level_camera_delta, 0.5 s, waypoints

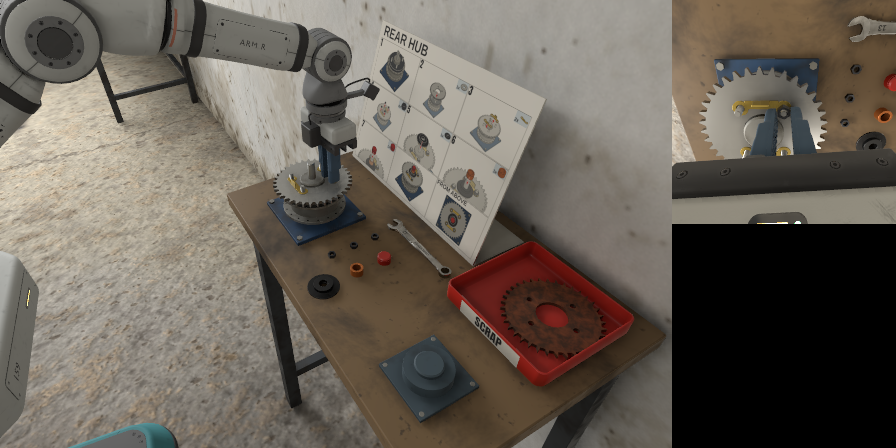R -33 506 743, -1 100 0, 56 0 -83, 14. Base. Camera 605, -3 65 76, 100 4 0

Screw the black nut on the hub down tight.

R505502498501371500504 B500500500
